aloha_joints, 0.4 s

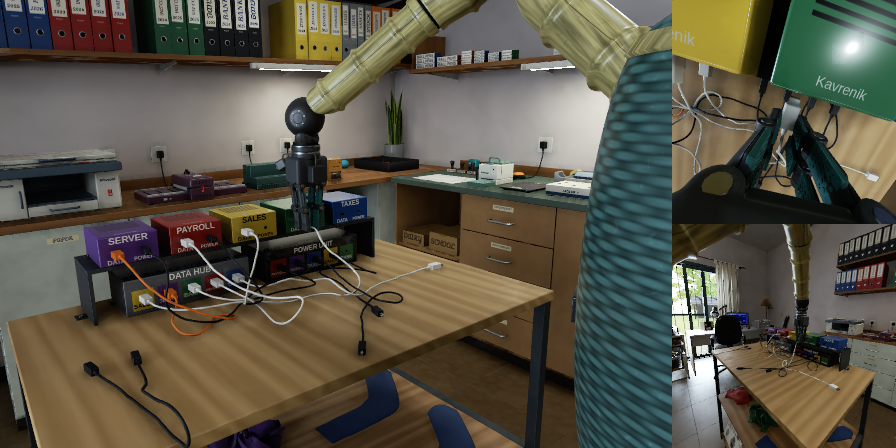R joints 138 24 13 92 -34 -53 36, 810 -342 145, 1 0 -100, -35 -94 0, 17. Torso joints 608. Base. Camera 132 565 398, 54 -81 -23, -84 -55 -2
[2.415, 0.424, 0.222, 1.597, -0.594, -0.922, 0.621, 0.15, 0.608, 0.000, 0.000, 0.000]

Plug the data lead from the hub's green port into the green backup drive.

[2.410, 0.426, 0.223, 1.584, -0.592, -0.929, 0.614, 0.00, 0.608, 0.000, 0.000, 0.000]
